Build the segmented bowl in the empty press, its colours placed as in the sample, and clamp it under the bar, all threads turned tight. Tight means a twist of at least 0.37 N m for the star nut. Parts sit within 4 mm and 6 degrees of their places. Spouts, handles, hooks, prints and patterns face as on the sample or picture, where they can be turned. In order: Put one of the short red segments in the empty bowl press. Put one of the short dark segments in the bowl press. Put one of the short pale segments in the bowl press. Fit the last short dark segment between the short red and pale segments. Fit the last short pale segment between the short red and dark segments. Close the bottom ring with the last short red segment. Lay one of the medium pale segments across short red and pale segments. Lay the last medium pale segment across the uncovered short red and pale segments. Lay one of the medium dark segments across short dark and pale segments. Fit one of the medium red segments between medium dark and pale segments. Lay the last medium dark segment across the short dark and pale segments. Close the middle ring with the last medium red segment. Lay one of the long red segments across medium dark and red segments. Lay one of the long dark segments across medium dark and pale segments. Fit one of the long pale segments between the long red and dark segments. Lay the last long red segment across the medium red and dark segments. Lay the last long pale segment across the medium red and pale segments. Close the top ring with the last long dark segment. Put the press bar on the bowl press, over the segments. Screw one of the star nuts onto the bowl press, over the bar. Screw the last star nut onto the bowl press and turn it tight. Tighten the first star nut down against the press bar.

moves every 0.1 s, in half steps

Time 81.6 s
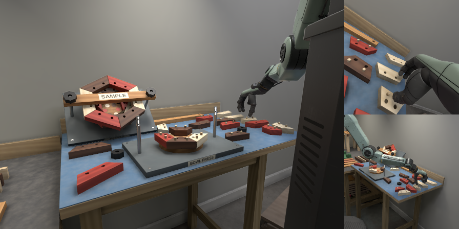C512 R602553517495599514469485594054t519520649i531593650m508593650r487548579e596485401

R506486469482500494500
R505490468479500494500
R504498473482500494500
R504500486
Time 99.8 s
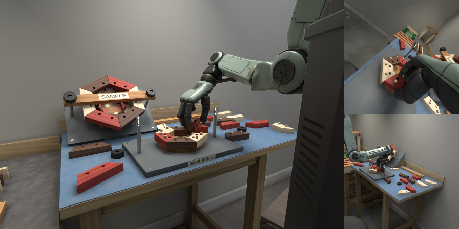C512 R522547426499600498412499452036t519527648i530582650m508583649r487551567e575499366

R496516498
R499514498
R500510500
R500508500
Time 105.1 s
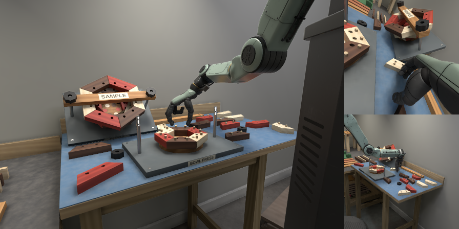C512 R509558475497600500401497510058t519518649i531594650m508594650r487549580e567487396

R525500503
R520500502
R513500500
R506494501
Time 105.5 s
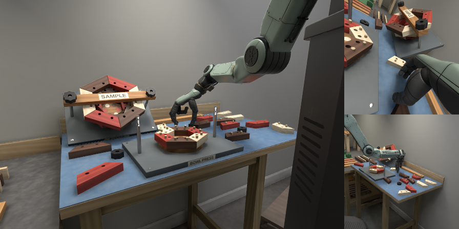C512 R513557476497600500401497510058t519518649i531594650m508594650r487549580e569488396

R500488500
R494478499500502497500
R490470500500506497500
R483478498500510500500
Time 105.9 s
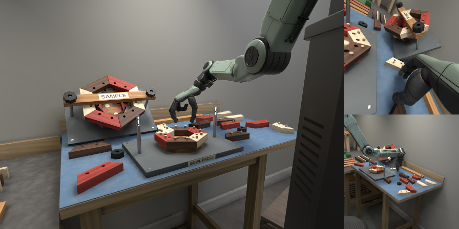C512 R513553476499600500401499512058t519518649i531594650m508594650r487549580e568488395

R473490496500516500500
R463498496500522500500
R456500497500528500500
R457502494500528500500
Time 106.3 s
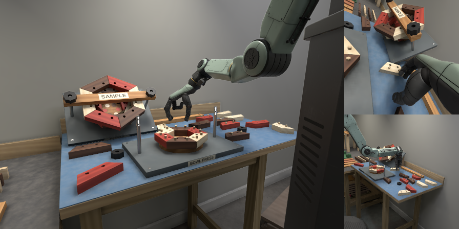C512 R505552475499600500404499528058t519518649i531594650m508594650r487549580e566490391

R461500496500526500500
R466500496500522500500
R472500497502518499500
R477500498502514499500
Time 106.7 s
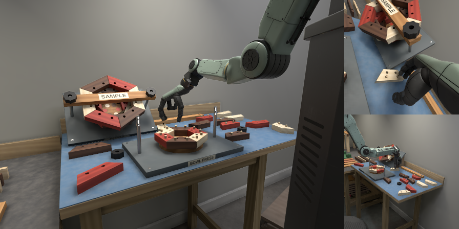C512 R497552474500600500411500545058t519518649i531594650m508594650r487549580e563491387

R483500498500512500500
R490500498
hold
hold
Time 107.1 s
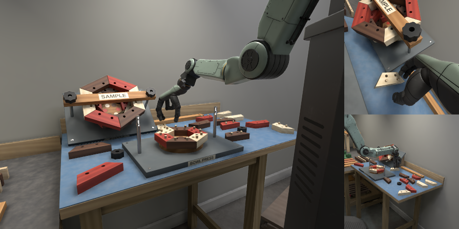C512 R495552474500600500413500550058t519518649i531594650m508594650r487549580e563491386

R501502494501488502500
R500504487503476503500
R501506482502468506500
R501506479501464507500
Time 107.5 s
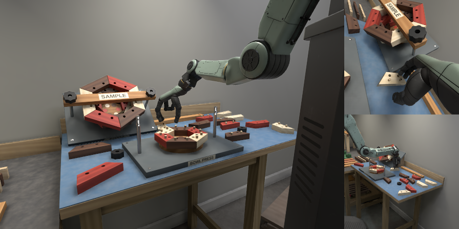C512 R495553471497600501406497535058t519518649i531594650m508594650r487549580e563491387

R501506479501460507500
R501508479501458507500
R501508479501460507500
R501506479499462508500
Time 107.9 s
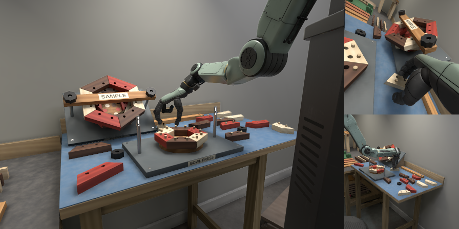C512 R494554466491600501400491504058t519518649i531594650m508594650r487549580e564489391

R501506482499466506500
R496506485498472504500
R486510489498484501500
R475514492498494501500
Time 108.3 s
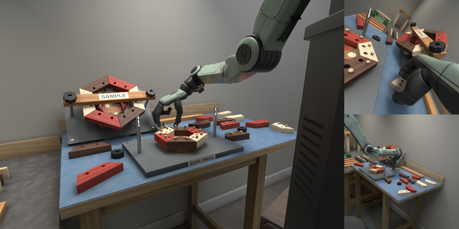C512 R493556463488599498402488484058t519518649i531594650m508594650r487549580e562486396

R478520495
R487524497
R494520499
R499516498
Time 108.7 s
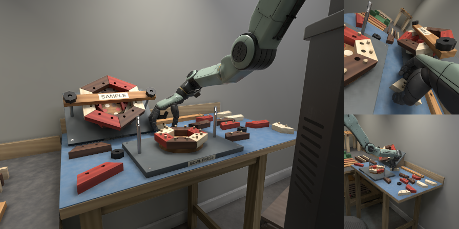C512 R490561462488599497402488483058t519518649i531594650m508594650r487549580e559485398

R500510500
hold
hold
hold
Rt500504500i500496500m500496500
